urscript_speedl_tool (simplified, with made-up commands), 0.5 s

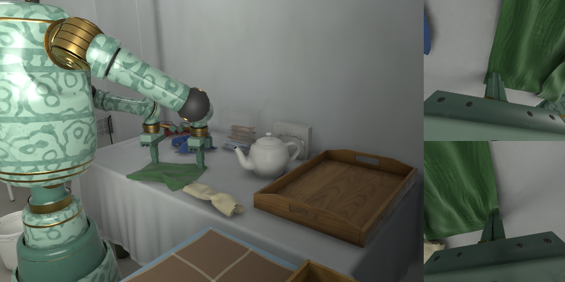R -63 482 1182, 0 100 1, 36 0 93, 1. L -246 481 1253, 1 100 0, -35 0 -94, 0. Base. Camera 495, -1 31 95, 100 5 0

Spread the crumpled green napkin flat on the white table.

right: speedl(in_tool([0.000, 0.000, 0.000, 0.00, 0.00, 0.00]), a=5)
right: rq_move(255)
left: speedl(in_tool([0.002, 0.005, -0.014, 0.00, 0.00, 0.00]), a=5)
left: rq_move(185)
set_base([0.000, 0.000, 0.000])
